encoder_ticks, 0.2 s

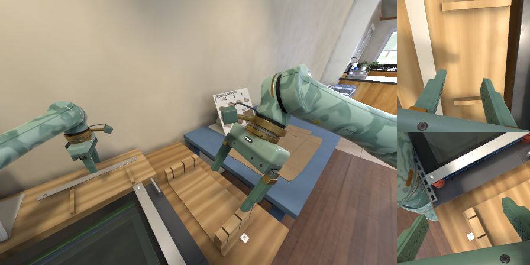R joints 104 38 -68 115 151 -105 0, 393 -67 294, -20 43 -88, 91 42 0, 100. L joints 91 52 -69 73 124 -126 -5, 582 407 165, 0 0 -100, -92 -38 0, 47. Torso joints 246. Base. Head 0 30. Camera 197 0 535, 87 0 -50, 0 -100 0
3230,2484,1272,3358,3761,854,2043,100,3088,2644,1267,2882,3464,620,1996,47,246,0,0,2048,2049,2389

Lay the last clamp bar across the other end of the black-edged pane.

3229,2485,1272,3357,3762,854,2043,100,3105,2603,1278,2732,3421,631,1974,47,246,0,0,2048,2049,2389
